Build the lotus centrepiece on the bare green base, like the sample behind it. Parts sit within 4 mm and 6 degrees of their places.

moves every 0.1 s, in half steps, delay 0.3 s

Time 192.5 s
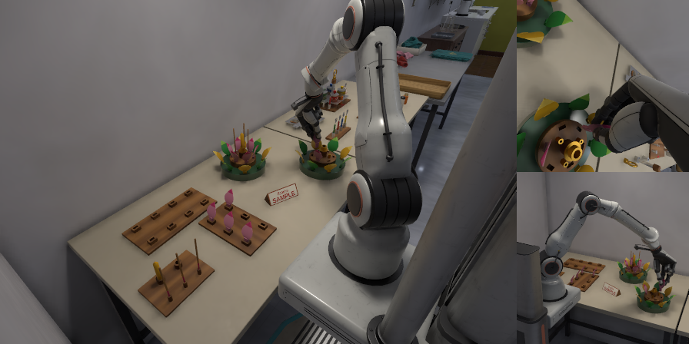C535 R558643523545589493459528587000t521555676i534574678m508575677r485561580l469559572e557523412

hold
R499498497502502501500i498493497m500495497
R499498493
R501498489502504501500
R500498487502504501500
R500500487503504499500
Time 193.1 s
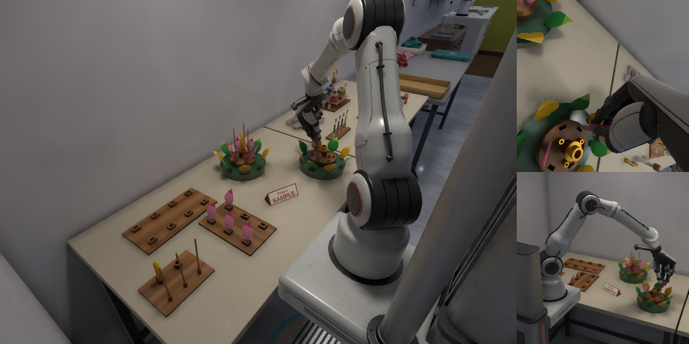C535 R558643522545589493460527587000t521555676i534573678m509575677r485561580l469559572e557523412

R499500488504504500500
R499500493
R502504496500502500500
R504506500
R504506500
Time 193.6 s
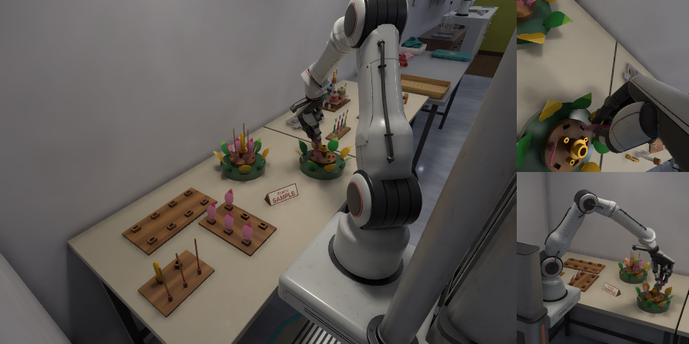C535 R558644520544590494463525589000t521555676i534573678m509575677r485561580l469559572e557521410

R504506502
R504506502
R504506502
R504506500
R501506498
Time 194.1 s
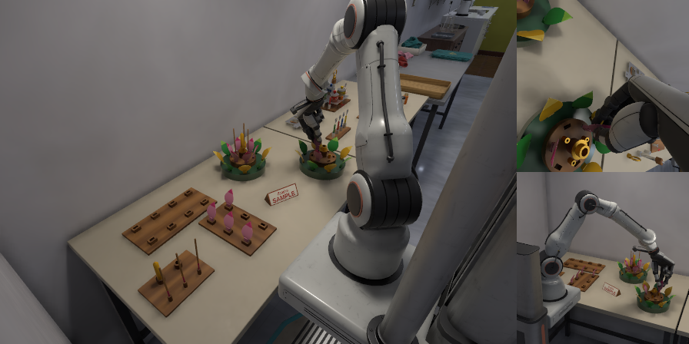C535 R559646520544589493463525590000t521555676i534573678m509575677r485561580l469559572e557522411

R500508496
R498508495
R497510496
R499508497
hold
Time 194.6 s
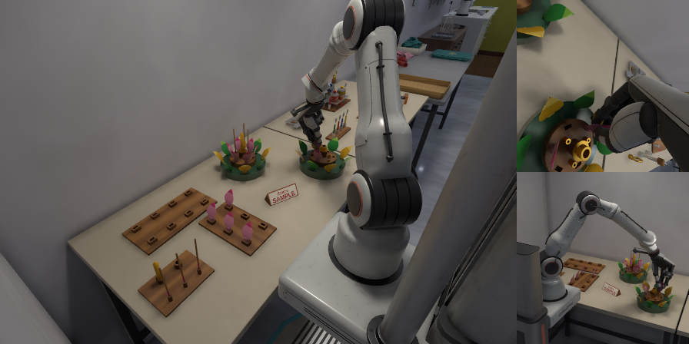C535 R559648520544589493463525590000t521555676i534573678m509575677r485561580l469559572e557523412

hold
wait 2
R500496500t502509497i498494498m500496498
Rt501504499i499498499m500499499
R497498501t500499500i500501500m500501500
Rt500499500i500501500m500501500
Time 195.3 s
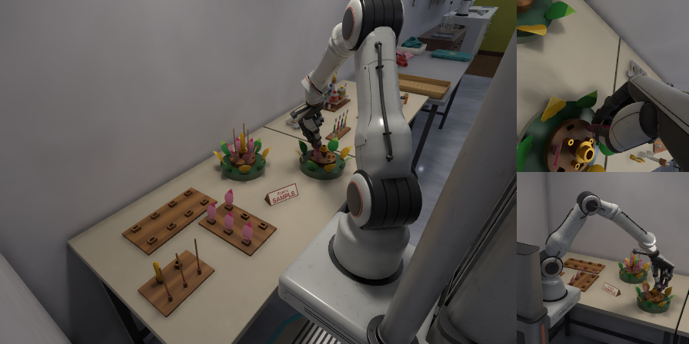C535 R559650520544589493463525590000t521555676i534574678m509575677r485561580l469559572e557523413

R500498500t500498500i500502500m500502500
Rt500498500i500502500m500502500
Rt500495500i500506500m500506500r500499501l500499501
Rt500495500i500508500m500507500r500497504l500498505
R499498497t500497500i500507500r500498504l501496506
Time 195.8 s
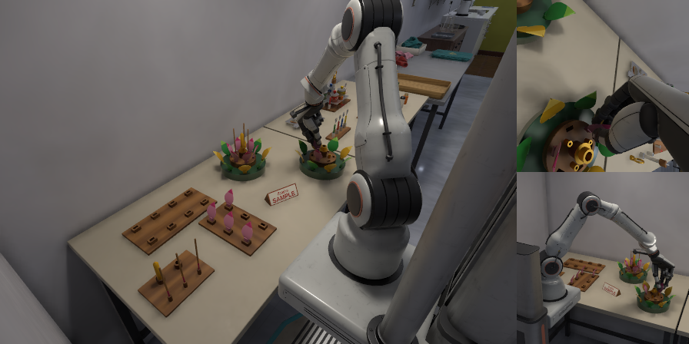C535 R559650521544589493463525590002t521553676i534575678m509577677r485561580l469559572e557524413

Rm500503501r500498509l501498508
R498496499r500500506l501499504
R498486504r500499504l501500503
R494474511r500500503l501500502
R492460516r500500503l501500502
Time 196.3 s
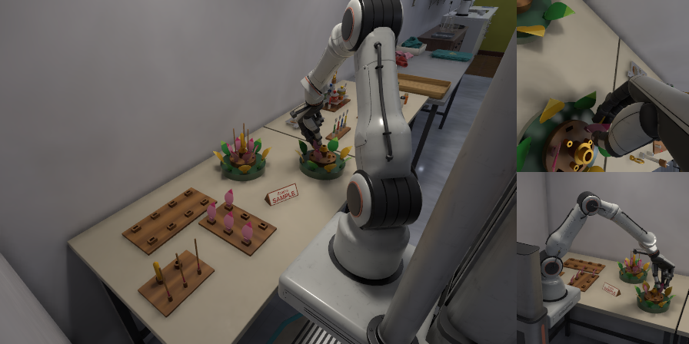C535 R559650521544589493463525590014t521548676i534584678m509584677r486558585l469555578e557524413

R487454516r500500503l501500503
R472462497500508500500r500500503
R452474470500516500500t500498500i500503500m500503500r500499502l500500502
R436486446498522499500l500500501
R425492431498526499500t500498500
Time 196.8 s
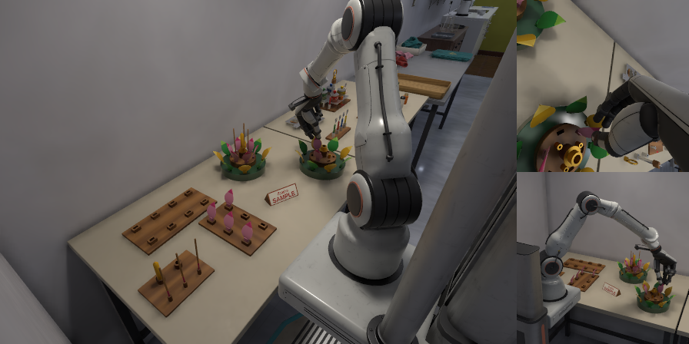C535 R557642524544589493463525590015t521548676i534584678m509585678r486558591l470555583e557523412

R422498425498526499500
R420498420496528498500
R420500420496528500500
R420500420496528500500
R420502420496530500500
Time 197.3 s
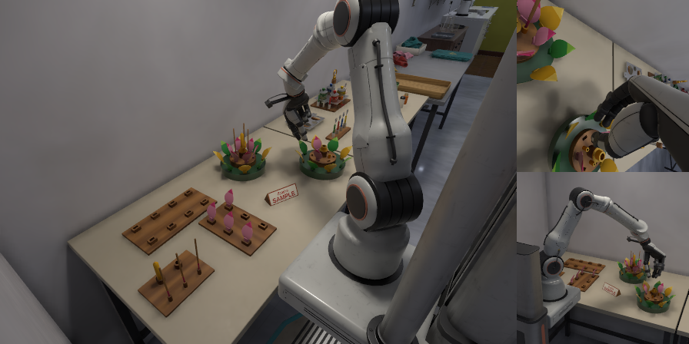C535 R540639510542590484482525595020t521546676i534587678m509588678r486557593l469555584e550519405

R420502420496530500500
R420500420495528502500
R420500420495528502500
R420500417495530502500
R420502420495530502500
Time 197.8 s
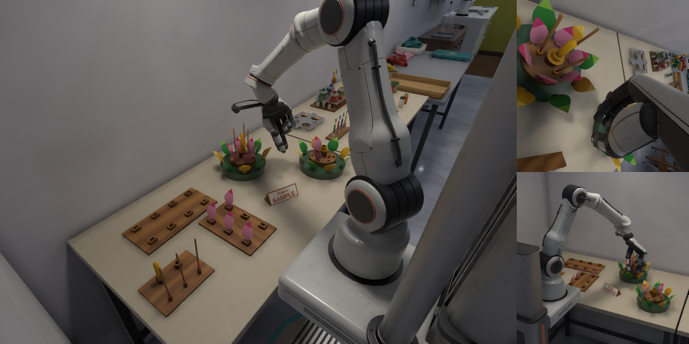C535 R516639486535589471510527596020t521546676i534587678m509588678r486557593l469555584e541517397

R422502420495528502500
R424502421495528502500
R427506423495528502500
R432510428495526502500
R437516435495522502500
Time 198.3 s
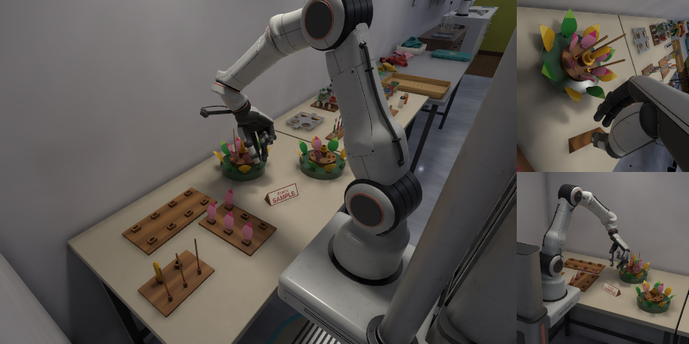C535 R496639466526589462533529590020t521546676i534587678m509588678r486557593l469555584e534518394

R448522445496520503500
R469530465496512503500
R486530484497506501500
R498520495
hold
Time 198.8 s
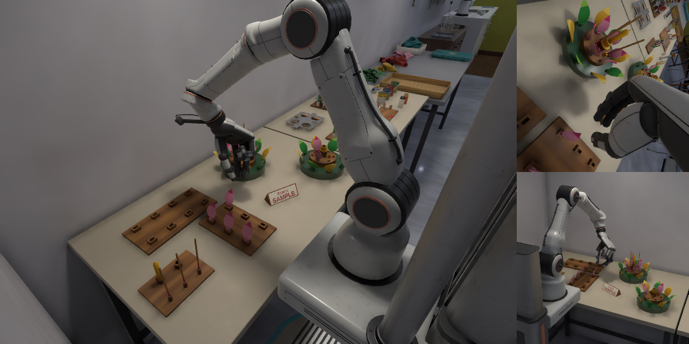C535 R478643447516588456551531580020t521546676i534587678m509588678r486557593l469555584e525522392

hold
hold
R498512495499500502500
R494528490
R491538486
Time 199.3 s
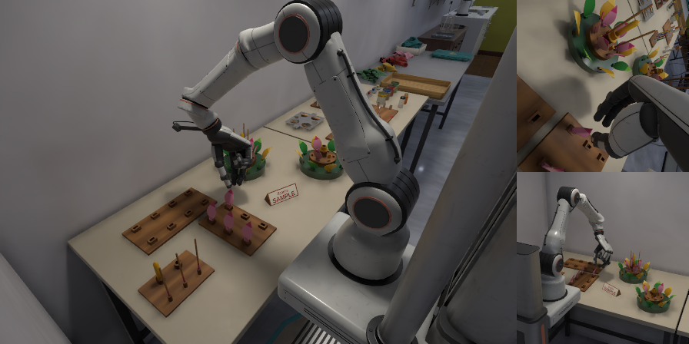C535 R476647445514588454554532578020t521546676i534587678m509588678r486557593l469555584e523523393

R491540484t500503500i500497500m500497500
R492534485t500505500i500495500m500494500
R493526487i500495500
R497514494t500504500i500495500m500494500
Rt500504500i500495500m500494500
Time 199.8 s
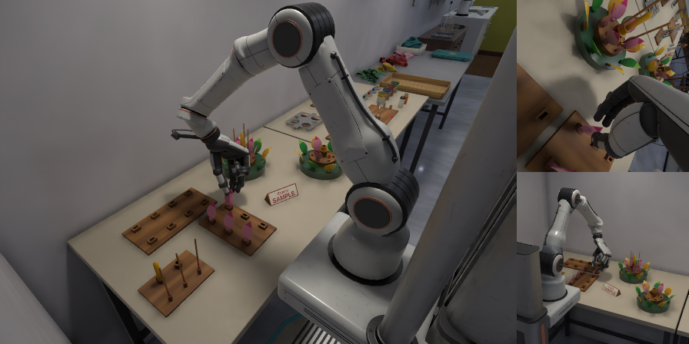C535 R474655443514588454553533578019t521546676i534587678m509587678r486557593l469555584e519526395

Ri500494500m500494500
Rt500504500i500494500m500494500
Rt500504500i500495499
Rt500500499i500499499m500499499
Rt501505498i499498499m500498498r500500499l501500499
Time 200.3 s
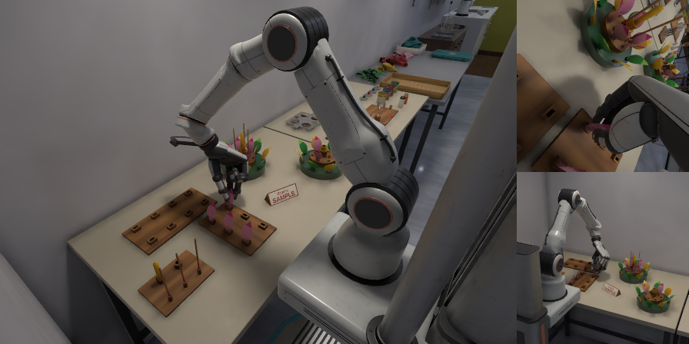C535 R472659441514588454553533578003t521553676i534579678m509577678r486557593l469555584e517527395

Rt501510497i498496499m499495497r500500496l501501496
Rt501513496i498494498m499494497
Rt501511497r500500496l501501496
R503496499t501511497i499494498r500500496l501501496
R503484499m500494497r500501496
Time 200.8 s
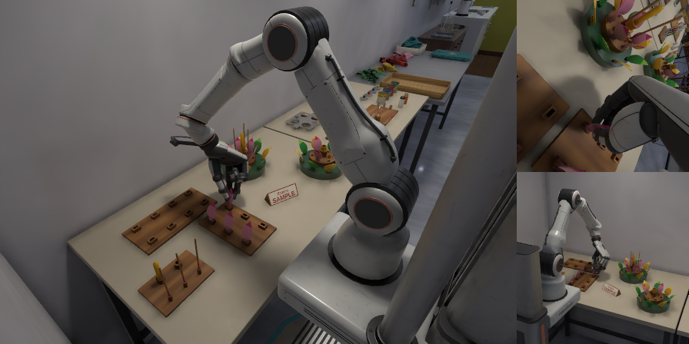C535 R472659441514588454553533578000t521555676i534575678m509575678r486557592l470555583e517527395

R503468499r500501496l500501497
R503452499r500501496l500501497
R504442502
R510426507t501511496r500501496l500501497
R520416513
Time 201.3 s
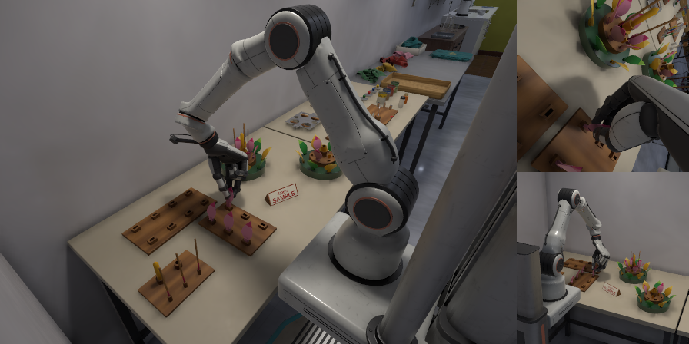C535 R473655441513588454553533578000t521555676i534575678m509575678r486558586l470557577e519526394

R540418528
R558430544r499502498l500501499
R576448558
R586468564
R591484568501500498500
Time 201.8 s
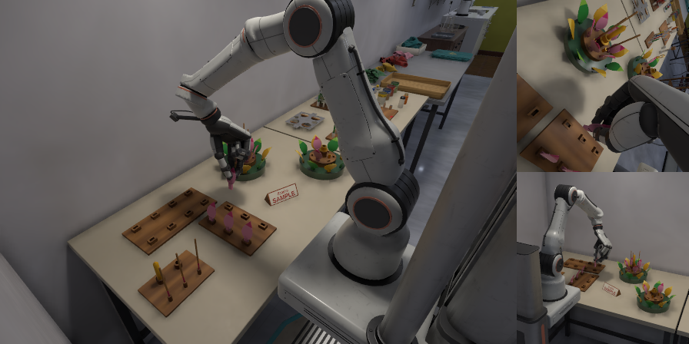C535 R477636444513588455553532578000t521555676i534575678m509575678r486559581l469559573e528519390

R594492570502500496500
R596498571
R597500574
R597500574
R595500573504500497500
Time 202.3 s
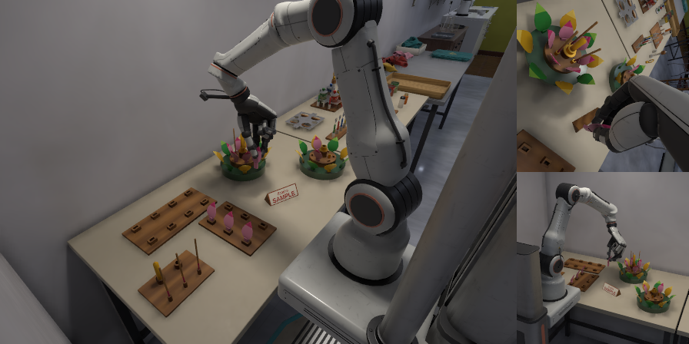C535 R499628462513588454554533578000t521555676i534575678m509575678r486560580l469560573e538516392

R597500574
R597500574
R597500574504498497500
R595500573
R594500570504500497500
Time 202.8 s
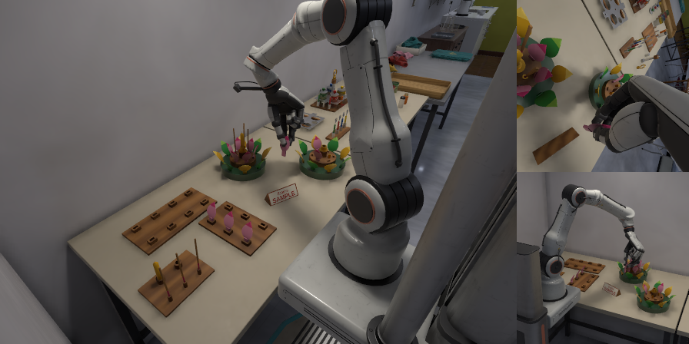C535 R525628482514588454554532578000t521555676i534575678m509575678r486560580l469560573e545517399

R595500573
R592504569504500497500
R589508567
R584516564505500498500
R577528559
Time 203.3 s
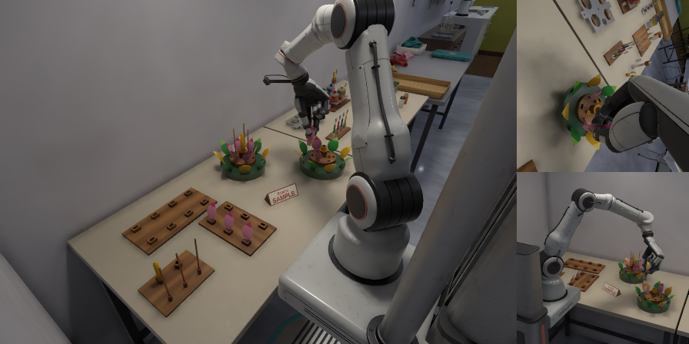C535 R553628504515588455554531578000t521555676i534575678m509575678r486560580l469560573e552523412

R560546545
R542556531
R521554516
R506542506
R498522499
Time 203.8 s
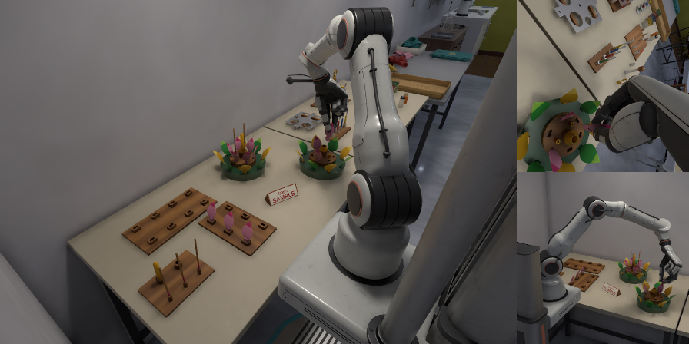C535 R571634519515589456555530578000t521555676i534575678m509575678r486560580l469560573e557530422

R499506497
hold
hold
hold
hold
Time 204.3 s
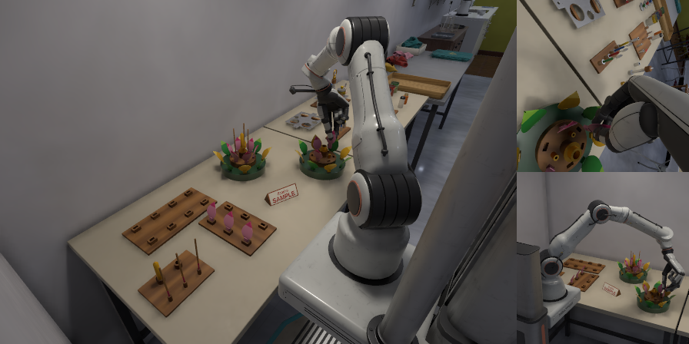C535 R574643521516589457555529579000t521555676i534575678m509575678r486560580l469560573e558534426

hold
R497498496
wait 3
R497498496
R495498493502500501500
R491498491
R491498491504500502500
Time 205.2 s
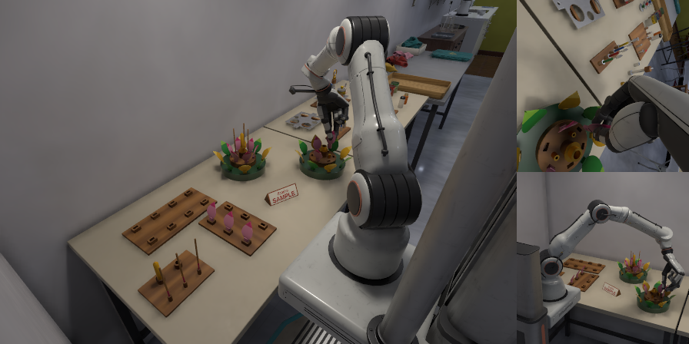C535 R574643521516589457555528579000t521555676i534575678m509575678r486560580l469560573e558534425

R490500493
R490500493504500502500
R494500494
R500502496m499495498r500501499
R505506496
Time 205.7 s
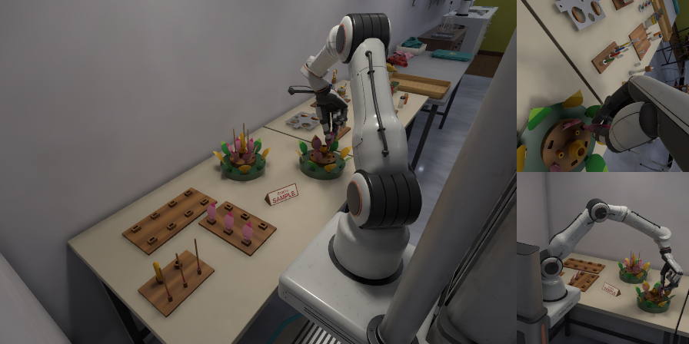C535 R572644520515590459554527579000t521555676i534575678m509575678r486560580l469560573e558532424

R505506496
R505506496
R505506496
R505506496
R504506497
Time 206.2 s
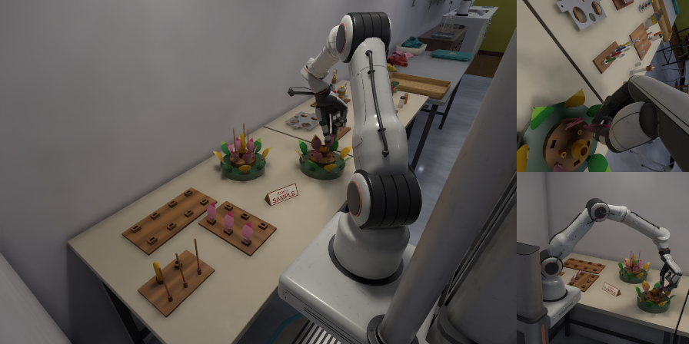C535 R572645519514590460554527580000t521555676i534575678m509575678r486561579l469560573e558532423

R501506498
R499506497
R496508498
R499510497
R499508497
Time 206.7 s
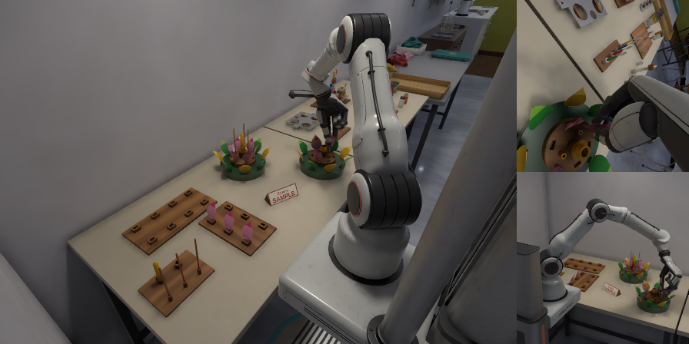C535 R573648519514590460554527580000t521555676i534575678m509575678r486561579l469560573e558533424

hold
hold
hold
R501496498t501506498i499497499m500497499
Rt500501500i500499500m500499500
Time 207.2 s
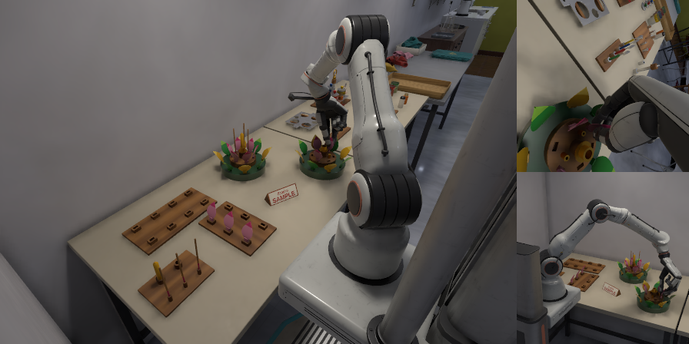C535 R572650519514590460554527580000t521555676i534575678m509575678r486561579l469560573e558533425

R502498501t500499500i500501500m500501500
R502498501t500499500i500502500m500502500
Rt500498500i500503500m500503500
Rt500498500i500503500m500503500
Rt500494500i500508500m500508500r500499502l500499502
Rt500496500r500497509l501497507
Ri500505500r500499507l500498505
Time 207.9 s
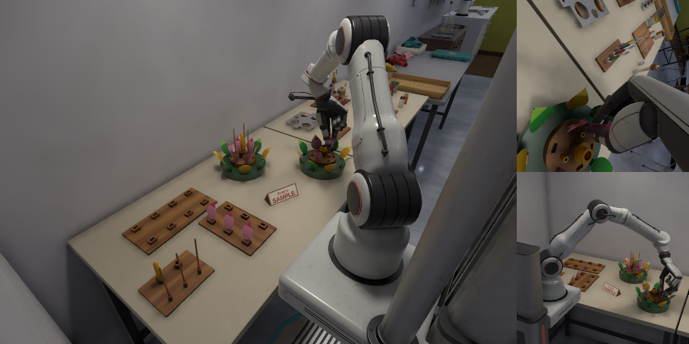C535 R573650520514590460554527580003t521553676i534578678m509577678r486561579l469560573e558534425

R501496498r500499504l501498507
R505484503r500498505l501499506
R509470509r500497505l502498504
R513456514r500499506l501500503
R511448513r500500503l501500502
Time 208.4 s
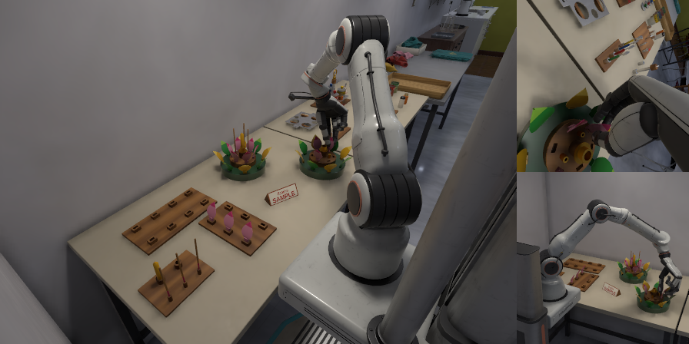C535 R573650520514590460554527580015t521549676i534585678m509585678r486559587l469557579e558534425

R491442491r500501502
R466442462t500497500i500503500m500502500
R441456435499500502500
R429474420i500502500
R421488411499500502500
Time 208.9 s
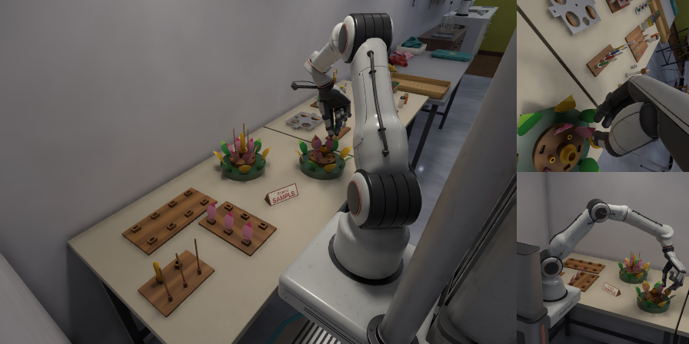C535 R574639522514590460554527580015t521548676i534585678m509585678r486557593l470556585e559531423

R418494407499502502500
R416498406498502504500
R416500406
R416500406496500503500
R414500405496502503500
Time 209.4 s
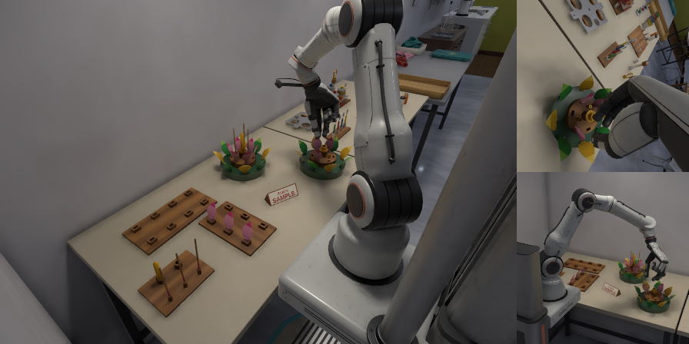C535 R555632501513591461554527580020t521545676i534587678m509587678r486557594l470556585e553519406

R416500406
R416500406497502505500
R415500408
R415500408
R416500406496500503500
